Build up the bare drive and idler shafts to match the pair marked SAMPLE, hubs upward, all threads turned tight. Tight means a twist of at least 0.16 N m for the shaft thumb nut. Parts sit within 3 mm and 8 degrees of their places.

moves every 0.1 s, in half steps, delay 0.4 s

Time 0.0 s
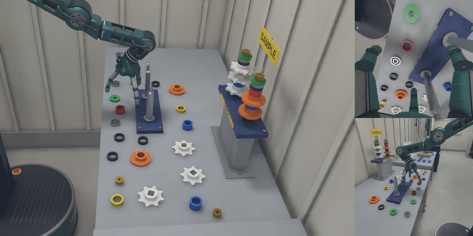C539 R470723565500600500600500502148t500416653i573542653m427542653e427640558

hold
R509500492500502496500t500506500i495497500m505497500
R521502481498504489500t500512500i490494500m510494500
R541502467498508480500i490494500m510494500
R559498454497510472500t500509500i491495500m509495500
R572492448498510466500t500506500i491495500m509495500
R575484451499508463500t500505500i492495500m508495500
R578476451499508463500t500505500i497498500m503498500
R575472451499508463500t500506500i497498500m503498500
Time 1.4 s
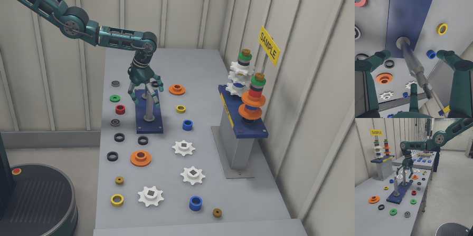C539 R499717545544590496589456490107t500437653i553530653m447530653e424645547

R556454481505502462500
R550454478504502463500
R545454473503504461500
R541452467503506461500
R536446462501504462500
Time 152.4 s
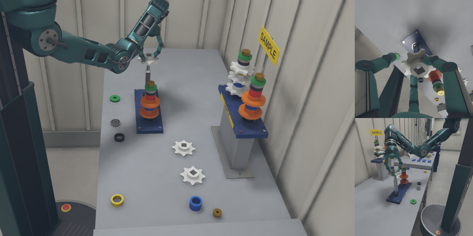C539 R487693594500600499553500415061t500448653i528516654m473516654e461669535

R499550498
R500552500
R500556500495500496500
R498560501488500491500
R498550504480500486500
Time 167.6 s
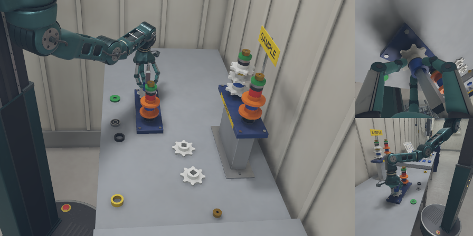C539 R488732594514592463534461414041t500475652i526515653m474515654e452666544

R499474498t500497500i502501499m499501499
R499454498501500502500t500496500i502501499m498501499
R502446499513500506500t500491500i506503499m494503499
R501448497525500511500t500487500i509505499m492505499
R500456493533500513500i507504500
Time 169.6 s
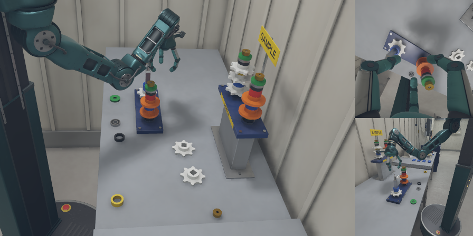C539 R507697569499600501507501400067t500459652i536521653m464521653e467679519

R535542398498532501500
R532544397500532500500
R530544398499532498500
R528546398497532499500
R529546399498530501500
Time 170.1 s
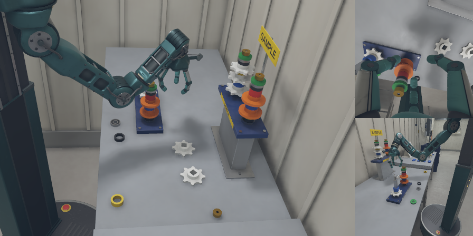C539 R519705543500600501478501402067t500459652i536521653m464521653e467686503

R530546398500532500500
R530546398499532498500
R529546397499532498500
R529544399499532498500
R529546399500532500500
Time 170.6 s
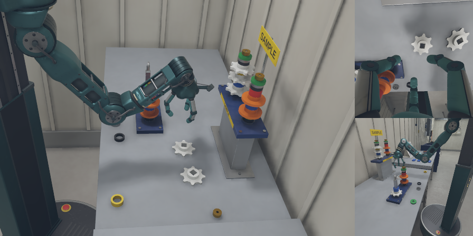C539 R527717516500600501451501413067t500459652i536521653m464521653e463693489

R530546401500530500500
R527542405497530499500
R522532424497524499500
R516522449499516498500
R506510475
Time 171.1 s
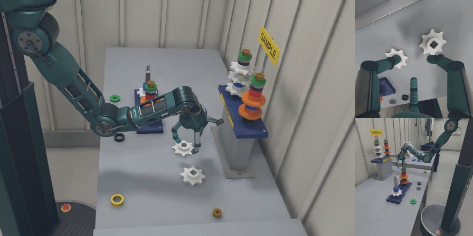C539 R535729489500600501428501431067t500459652i536521653m464521653e460695478

R500504493
hold
hold
hold
R500514500t500502500i497498500m503498500
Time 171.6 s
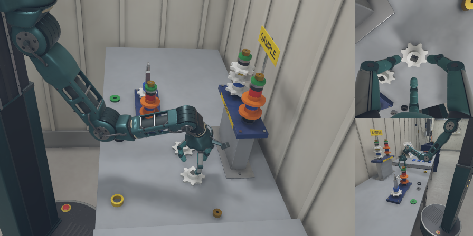C539 R538734477500600501420501440067t500459652i536521653m464521653e461695474

R498530501t500505500i495497500m505497500
R498546501
R498552501498502501500t500505500i495497500m505497500
R498544501t500505500i495497500m505497500
R500530500t500505500i495497500m505497500
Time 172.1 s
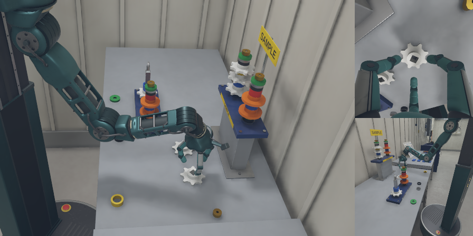C539 R538737477500600501420501440062t500460652i534520653m466520653e460695474

R500514500t500505500i495497500m505497500
Rt500505500i495497500m505497500
Rt500504500i495497500m505497500
Rt500505500i495497499m505497499
Rt500503499i495497498
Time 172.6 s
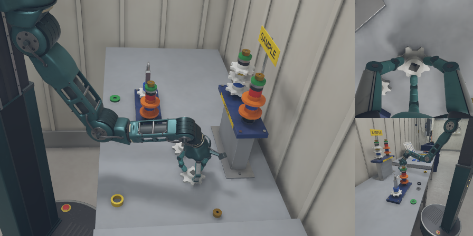C539 R538747477500600500419499441046t500468652i527515653m473515653e458696475

Rt500507497i489494495m511494495
Rt500512495i483490492m517490492
Rt500513495i483490492m517490492
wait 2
R500484500t500511496i485491493m515491493
R499466505500498500500t500510496m514492493
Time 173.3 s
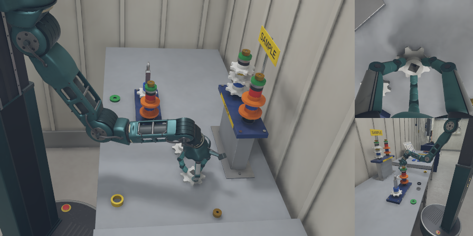C539 R538747477500600500419500441038t500472652i523514652m477513652e458696475

R494444522500494500500i486492494m514492494
R489430544500490500500m513492494
R480430565501484502500i487492494
R475438583501480502500t500509497
R474444590500480500500m513492495
R473448592500480500500m512493495
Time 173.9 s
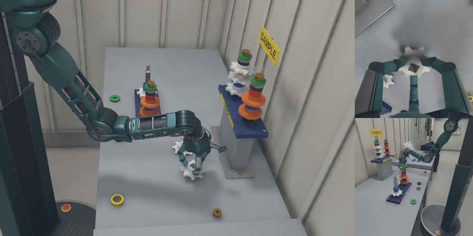C539 R536736482500600500422500438038t500472652i524514652m477513652e459696476

R472450591501478502500i488493495
R472450591501478502500
R473450592501478502500
R473452592501480502500
R473452592500480500500
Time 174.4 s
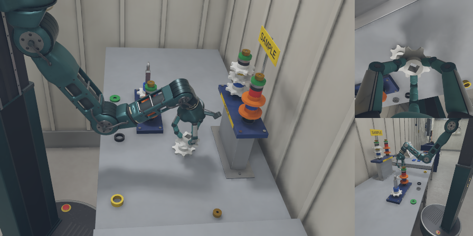C539 R529720507500600500436500423039t500472652i524514652m477514652e460695485

R472450593500478500500
R472450593501478502500
R472452593501478502500
R471452592500478500500
R468452591500478500500
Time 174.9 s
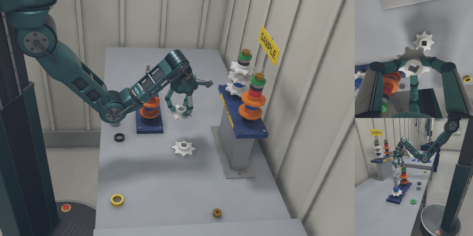C539 R523709529500600499451500413039t500472652i524514652m477514652e464691497

R463456591500478500500
R458464590501478502500
R448470589503478501500
R443474587502478499500
R437478586500478500500
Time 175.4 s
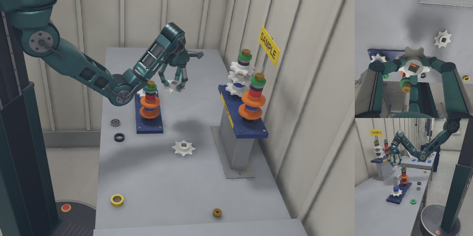C539 R514696554500600499469499405039t500472652i524514652m477514652e467683512

R437482586500478500500
R437496582501478502500
R441508577503478501500
R455516557502484499500
R471514538502490499500
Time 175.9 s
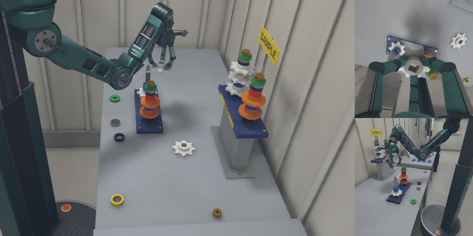C539 R499690577500600499489499401039t500472652i524514652m477514652e463677526

R487510517
R496504505501498502500
hold
hold
R502510499
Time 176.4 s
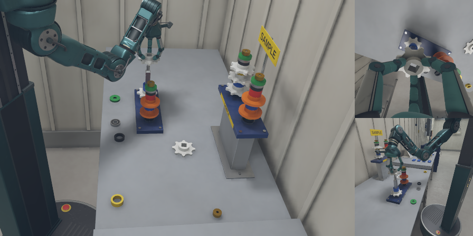C539 R489693591500600500502500400039t500472652i524514652m477514652e457676532

R500524500502498499500
R499538498
R499544498
R502546499m512492495
R500548500m512492495
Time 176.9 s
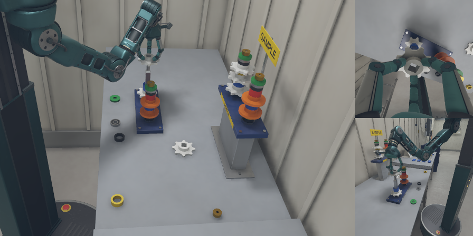C539 R489696591500600500503500400039t500472652i524514652m477514652e457677531

R500556500m512492495
R499566498m512492495
R500566500m512492495
R500562500m512492495
R500546500m512492495
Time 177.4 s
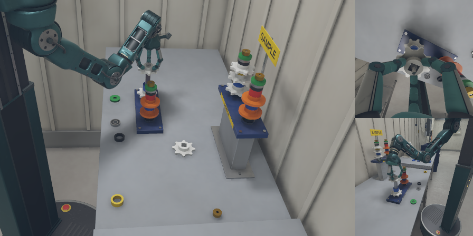C539 R489709591500600500503500400039t500472652i524514652m477514652e454682528

R500530500m512492495
R499514498m512491495
Rm512491495
Rm512491495
Rm512491494
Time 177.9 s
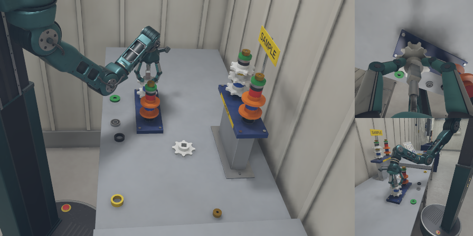C539 R489723591500600500503500400039t500472652i524514652m477514652e451686524

Rt500507498i491494497m509493496
R500500500t500502499i497498499m503498499
Rt500499500i501500500m499500500
Rt500499500m499501500
R500498500t500498500i501501500m498501500
Rt500498500i502501500m498501500
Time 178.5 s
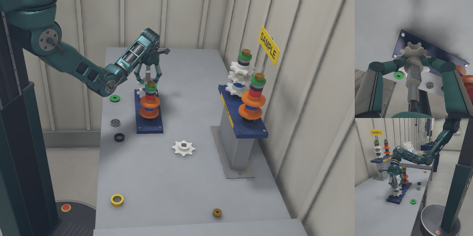C539 R489723590500600500503500400039t500471652i524514653m476514652e451687524

R500494500t500494500i506503500m494503500
R500476500t500491500i509505500m491505500
R500452500t500493500
R500422500
R502402496498502501500
R517402485498508501500
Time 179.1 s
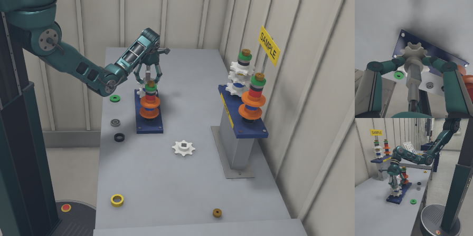C539 R489722590500600500503500400050t500466652i528516653m472516653e451686524

R533418469500514500500
R546442440500522500500
R552464416498528501500
R550480400498530501500
R547486395498530501500
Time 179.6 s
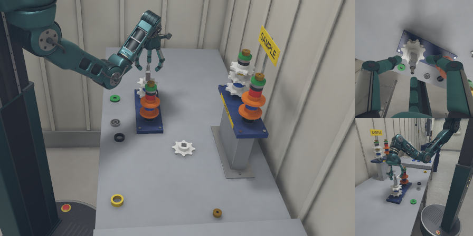C539 R492701589500600500499500400063t500461652i534520653m465520653e457679528

R543492393498530501500
R540498395500530500500
R530512394499530498500
R517524395497530499500
R499538396498530501500
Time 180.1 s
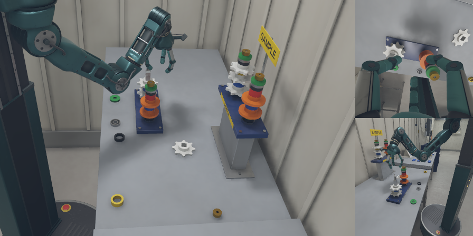C539 R505693562500600501471500404063t500461652i534520653m465520653e464682517

R483548401498530501500
R471548401498528501500
R465544402498526501500
R464542400498524501500
R461540400498524501500
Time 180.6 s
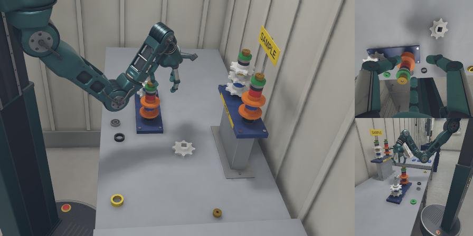C539 R509699537500600501448501414063t500461652i534520653m465520653e459693501

R461538400499526498500
R461538400499526498500
R461538400498524501500
R460540401498524501500
R462540401498524501500
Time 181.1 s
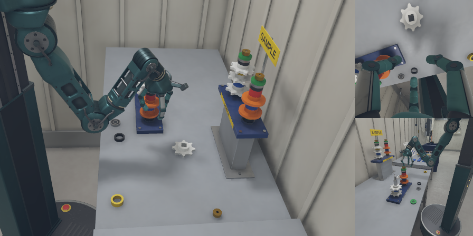C539 R499710511500600501430500429063t500461652i534520653m465520653e443703486

R461540400498526501500
R461540400498526501500
R461540400498524501500
R461540400498524501500
R461540400497524499500
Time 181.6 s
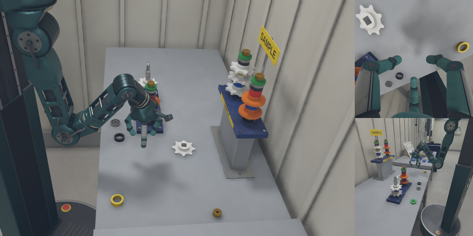C539 R489720484500600501415501447063t500461652i534520653m465520653e423708479

R462540401497524499500
R466538407498524501500
R472530426497520502500
R481520448497512502500
R492510475498506501500
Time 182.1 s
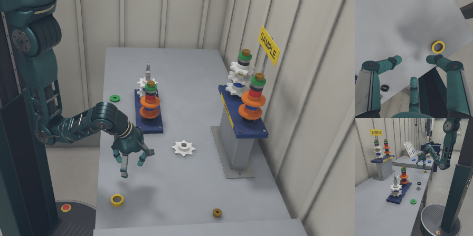C539 R478731458501600501405501467063t500461652i534520653m465520653e413708482

R499504491
hold
hold
R500512500t500502500i497498499m503498499
R500528500t500505500i495497499m505497499
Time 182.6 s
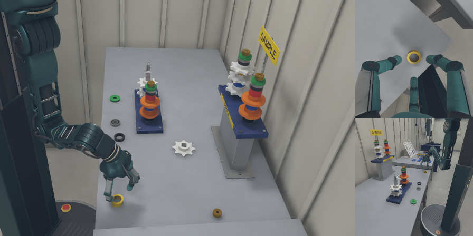C539 R473737444500600501402500480063t500461652i534520653m465520653e413708482

R501546502i495497500m505497500
R501554502498500501500t500504500i496498500
R499546503t500504500i496498500m504498500
R500528500t500504500i496498500m504498500
R500514500t500504500i496498500m504498500
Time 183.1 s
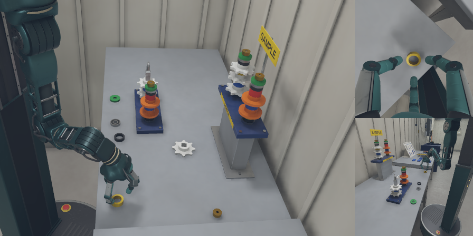C539 R473744444500600500402500480053t500465652i530517652m470518652e412708483

Rt500504500i496498500m504498500
Rt500504500i496498500m504498500
Rt500504500i496498500m504498500
Rt500499500i499499500m504498500
Rt500503499i496498498m504498498
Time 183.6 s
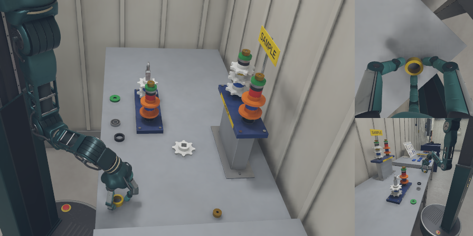C539 R473749444499600500402499480043t500470652i526515652m474515652e410708485

Rt500507497i491495496m509495496
Rt500511496i487492494m512493494
R500498500t500509497i489493496m511494496
R501482502500498500500t500507497i490494496m509495496
R501464506t500506498i491495497m508495497
R502450531500492500500i492495497
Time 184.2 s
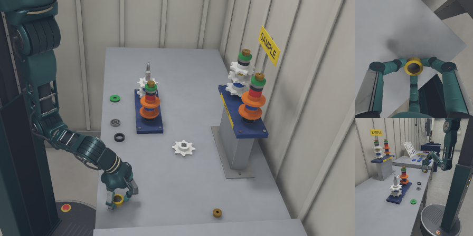C539 R473749444499600500402499480038t500473652i523513652m477513652e410708485

R505444560500484500500m507496497
R507452586500474500500i493495497
R508464604500470500500t500506498
R508472612503470501500
R509474613503468501500
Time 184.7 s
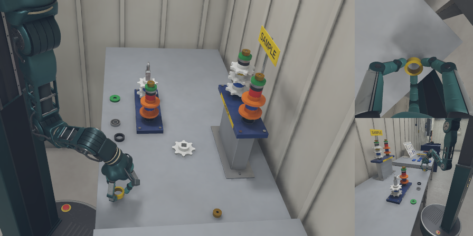C539 R474740450500600499404500474038t500473652i523513652m477513652e409708485

R509476613503468501500t500505499m506496498
R509478613502468499500
R507478614502468499500i493495498
R506474615503468501500i494495498
R502470613503470501500
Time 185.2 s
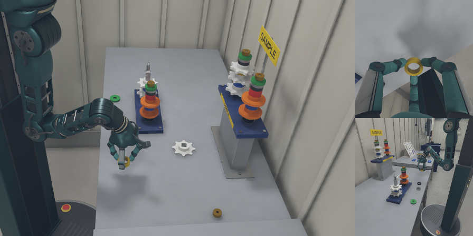C539 R476731479500600498415499448038t500473652i523513652m477514652e405707482

R498466610503470501500
R494462608503470501500
R490458608503470501500
R488456609503470501500
R488456609503470501500
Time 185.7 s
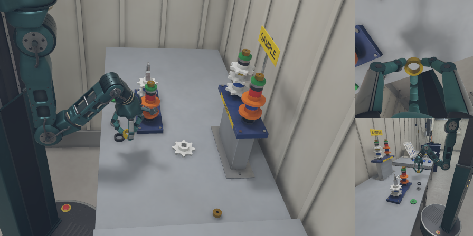C539 R476724508500600498433499426038t500473652i523513652m476514652e416708480

R493458609501470502500
R495460610501472502500
R498458610503474501500
R501456608503476501500
R513454604502478499500i494495497m506496498
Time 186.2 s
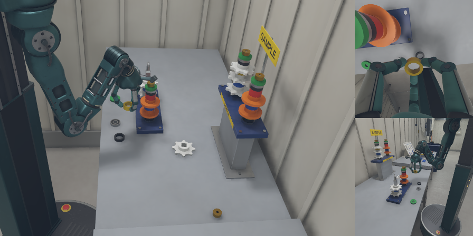C539 R474712540500600499458499409038t500473652i523513652m476514652e432705494

R525452601502480499500
R537450597503480501500i494495497m506496498
R544452595503480501500i494495497m506496498
R550462592502480499500i494495498m506496498
R548476588502480499500i494495498m506496498
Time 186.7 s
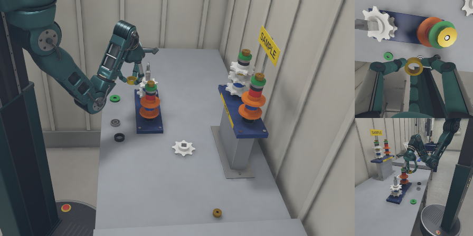C539 R477700567500600499477499403038t500473652i523513652m476514652e445695516

R539496570502484499500i494495498m506496498
R527510545502490499500i494495497m506496498
R515512521i494495497m506496498
Ri494495497m506495498
Rt500506498i494495498m506495498
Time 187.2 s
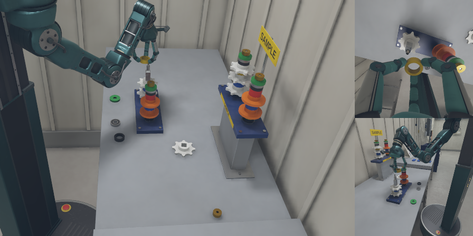C539 R487694588500600499493499400038t500473652i523513652m476514652e455678531

Ri494495498m506495498
R500502500i494495498m506495498
R500514500501500502500i494495498m506495498
R502526499i494495498m506495498
R502540499i494494497m506495497
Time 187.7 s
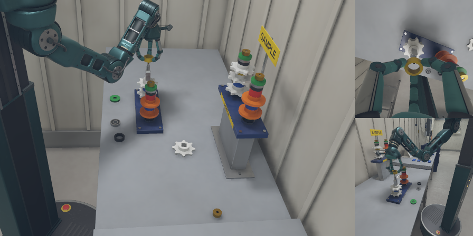C539 R489695591501600499494499400038t500473652i523514652m476514652e456677532

R499548498502500499500i494494497m506495497
R499552498i494494497m506495497
R500552500i494495498m505495498
R500558500i494495498m505495498
R500560500i494494498m505495498
